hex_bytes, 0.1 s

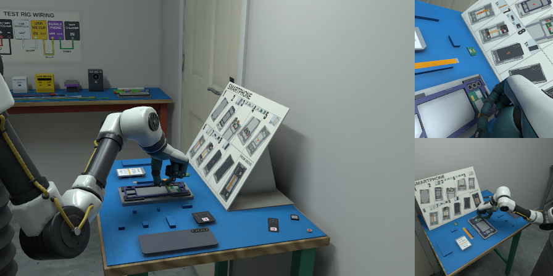R -89 443 1026, 1 100 0, 62 -1 79, 0, tips 17 35 107, 19 53 108, 7 45 63, -10 43 56, -22 41 51. Base. Camera 480, 1 28 96, 100 -4 0

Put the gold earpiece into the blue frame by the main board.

8108B080480A80F9CCFF3800800800800800800800800800800800800800800800800800800
